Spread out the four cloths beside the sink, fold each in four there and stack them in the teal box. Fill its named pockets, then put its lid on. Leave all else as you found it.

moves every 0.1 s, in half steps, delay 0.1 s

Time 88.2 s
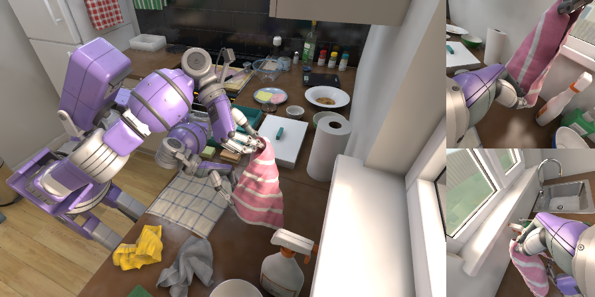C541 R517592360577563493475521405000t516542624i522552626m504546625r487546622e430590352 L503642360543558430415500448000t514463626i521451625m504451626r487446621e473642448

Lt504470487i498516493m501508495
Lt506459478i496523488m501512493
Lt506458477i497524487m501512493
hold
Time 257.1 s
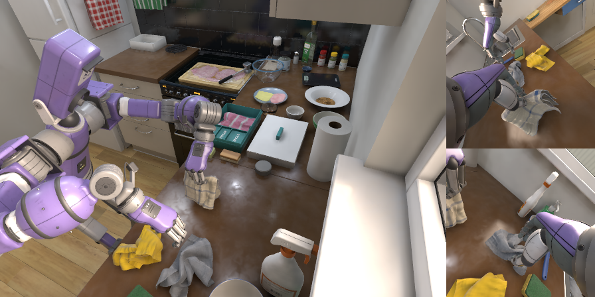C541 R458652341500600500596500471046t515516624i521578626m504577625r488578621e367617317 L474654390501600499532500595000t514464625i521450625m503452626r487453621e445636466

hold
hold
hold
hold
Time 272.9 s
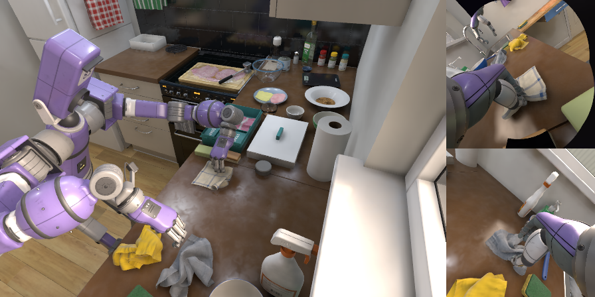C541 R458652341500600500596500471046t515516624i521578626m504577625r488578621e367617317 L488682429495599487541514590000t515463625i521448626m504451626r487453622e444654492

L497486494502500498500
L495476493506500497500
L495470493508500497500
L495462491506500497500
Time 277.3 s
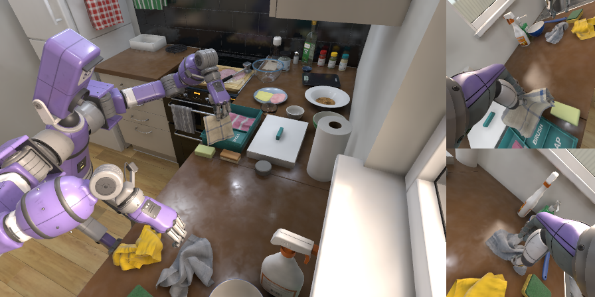C541 R458652341500600500596500471046t515516624i521578626m504577625r488578621e367617317 L492640461500600500449500586000t516462625i521448626m504453626r487453622e437635519

L515500577500470502500
L516500583502470502500
L517500590502468500500
L517500590500468500500
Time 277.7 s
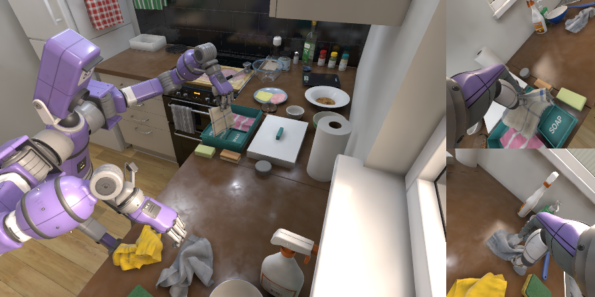C541 R458652341500600500596500471046t515516624i521578626m504577625r488578621e367617317 L495639478499600500432500573000t516462625i521448626m504453626r487453622e432635528

L517502590500468500500
L514502585502470500500e470492533
L513502579502474500500
L512502571500476498500
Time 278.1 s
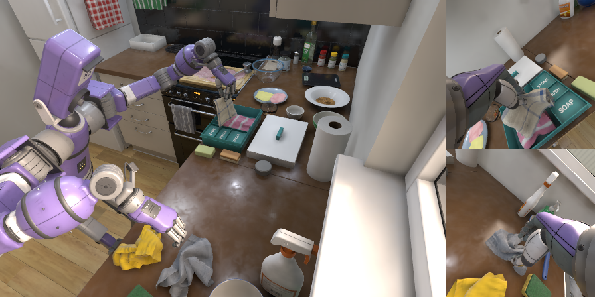C541 R458652341500600500596500471046t515516624i521578626m504577625r488578621e367617317 L498640497499600500416499555000t516462625i521448626m504453626r487453622e425634535

L510502557500480498500
L508504543500486500500
L506508525502492502500
L504514512502496502500
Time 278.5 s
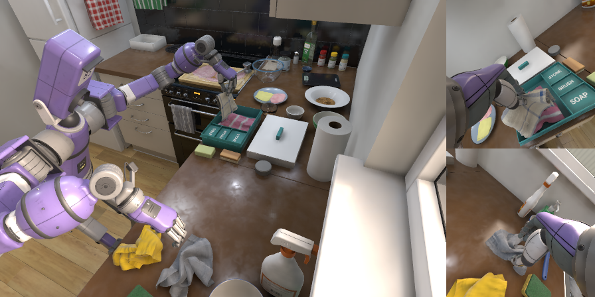C541 R458652341500600500596500471046t515516624i521578626m504577625r488578621e367617317 L500641509500600500410500544000t516462625i521448626m504453626r487453622e422634539

L503528504503498506500
L502538500505500507500
L502536498505500507500
L500526498503500506500
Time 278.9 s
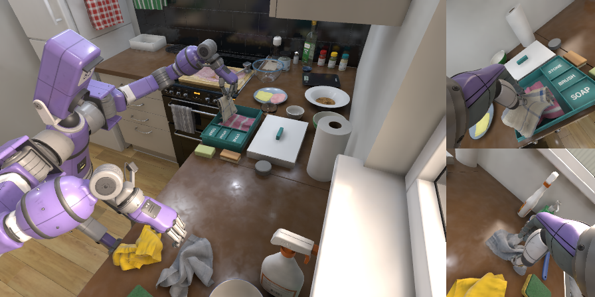C541 R458652341500600500596500471046t515516624i521578626m504577625r488578621e367617317 L501647510496600503410495543000t516462625i521448626m504453626r487453622e422635539

L500514500
hold
hold
hold
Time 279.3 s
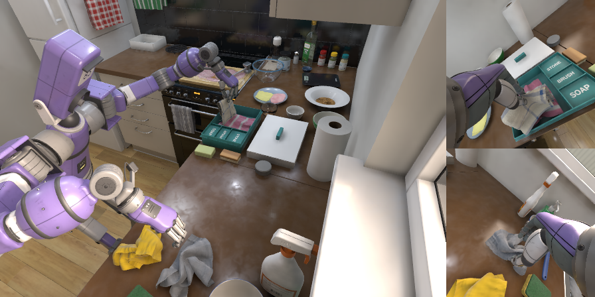C541 R458652341500600500596500471046t515516624i521578626m504577625r488578621e367617317 L501650510494600503410493543000t516462625i521448626m504453626r487453622e422636539

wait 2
L500506500500500502500
L504512501501500504500
L508518501503500504500
L510522501503500504500
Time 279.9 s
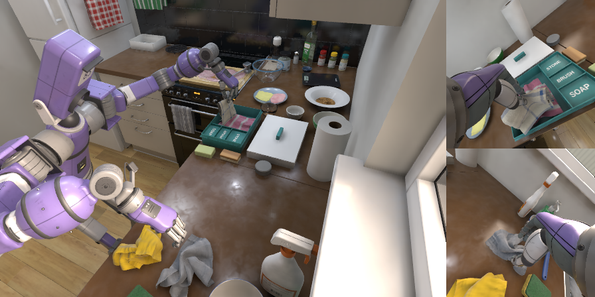C541 R458652341500600500596500471046t515516624i521578626m504577625r488578621e367617317 L501651510492600504410491543000t516462625i521448626m504453626r487453622e423637538

L516526498503500506500
L521526493503500506500
L525526490
L527526488502500502500
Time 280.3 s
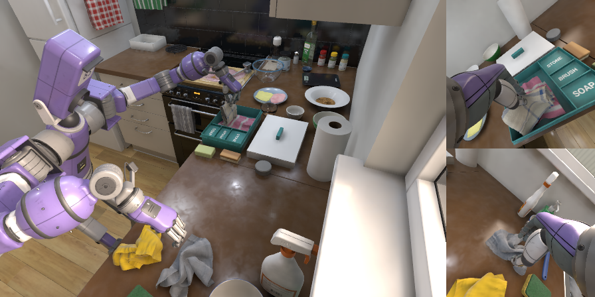C541 R458652341500600500596500471046t515516624i521578626m504577625r488578621e367617317 L504656509489599505410487543000t516462625i521448626m504453626r487453622e425638535

L527526490
L527526490500500502500
L525528490
L523526491500500502500
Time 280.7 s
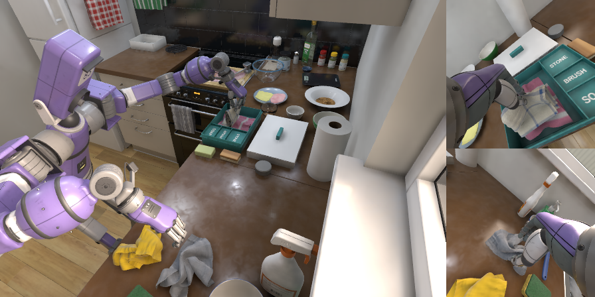C541 R458652341500600500596500471046t515516624i521578626m504577625r488578621e367617317 L510662507487599506411486543000t516462625i521448626m504453626r487453622e429639530

L523528489
L523528489
L521528491502500502500
L523528491
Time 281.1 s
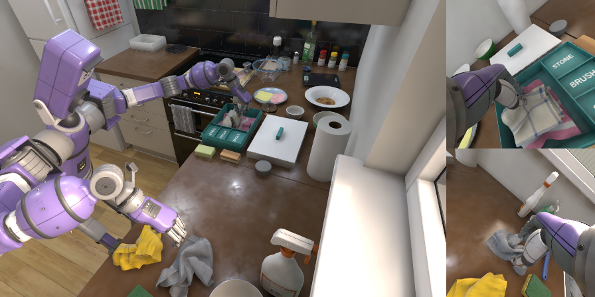C541 R458652341500600500596500471046t515516624i521578626m504577625r488578621e367617317 L515668505486599506411484543000t516462625i521448626m504453626r487453622e434641524

L521526489
L519526489
L515522494
L511518494502498502500
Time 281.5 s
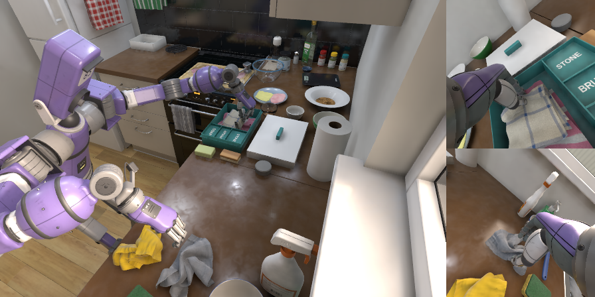C541 R458652341500600500596500471046t515516624i521578626m504577625r488578621e367617317 L519673503485599507411484543000t516462625i521448626m504453626r487453622e436641521

L510512497
L508508497500500500500
hold
hold
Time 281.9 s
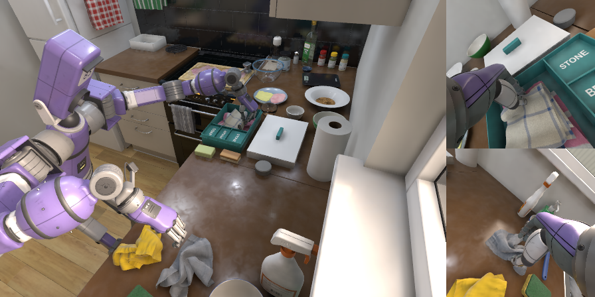C541 R458652341500600500596500471046t515516624i521578626m504577625r488578621e367617317 L521676502484598508411482542000t516462625i521448626m504453626r487453622e437642518

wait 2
L502502498
L502504498
L504506497500500502500
L506508497
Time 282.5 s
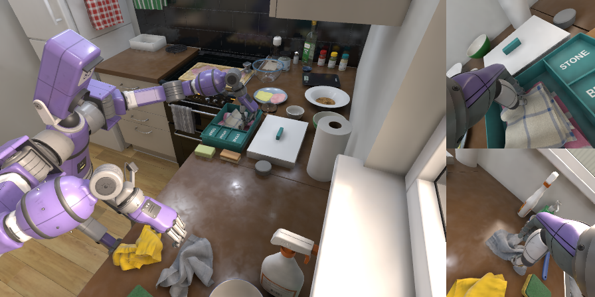C541 R458652341500600500596500471046t515516624i521578626m504577625r488578621e367617317 L522677501484598507411483542000t516462625i521448626m504453626r487453622e437642518

L506508497502500502500
L506508499
R500500500 L504506499
L504506497
